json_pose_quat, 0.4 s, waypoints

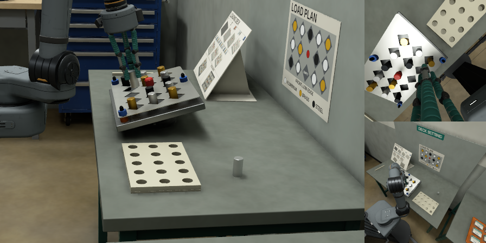R 409 114 1007, 24 -1 -97, -12 -99 -2, 24. Base. Camera 222 -1640 1483, 18 93 -33, 98 -18 5
{"arm": {"position": [0.409, 0.114, 1.007], "rotation": [0.004, -0.990, 0.063, -0.122], "gripper": 0.024}, "base": [0.000, 0.000, 0.000]}

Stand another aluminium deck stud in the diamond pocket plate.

{"arm": {"position": [0.396, 0.159, 0.973], "rotation": [0.007, -0.991, 0.063, -0.121], "gripper": 0.015}}
